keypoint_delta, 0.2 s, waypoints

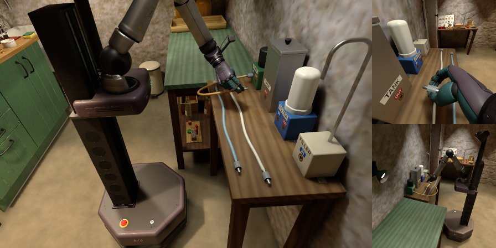R 205 492 854, 64 77 -9, -11 -2 -99, 14, tips 15 32 124, 23 61 125, 6 63 125, -10 42 56, -22 42 51. Base. Camera 1402, -4 62 78, 100 7 0

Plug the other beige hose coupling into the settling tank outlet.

R555552508499500499505501527t502524490i498489496m500488494r500500500l501498502 B500500500
